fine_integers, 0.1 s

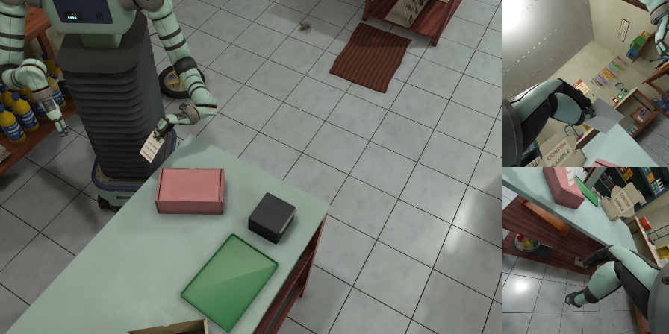R 430 -57 943, -6 -4 -100, 86 50 -7, 60, tips 13 3 104, 18 76 105, 4 75 105. L 505 293 986, 60 -60 -52, -37 37 -85, 0, tips 14 -35 103, 19 -43 104, 4 -43 105. Base. Camera 1501 598 2180, -59 0 -80, -2 100 2
43005,-5714,94333,-15438,-26945,946,6010,1284,270,10444,1762,7567,10531,374,7512,10500,50464,29280,98620,-9416,22698,-12715,0,1383,-3464,10340,1854,-4280,10448,385,-4285,10476,0,0,0

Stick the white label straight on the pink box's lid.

42997,-5744,94337,-15440,-26947,941,5982,1211,204,10441,1769,7601,10535,379,7534,10502,52487,31585,98740,-10956,21379,-11969,0,1622,-4593,9920,1702,-3386,10022,404,-3708,10155,2,-12,1
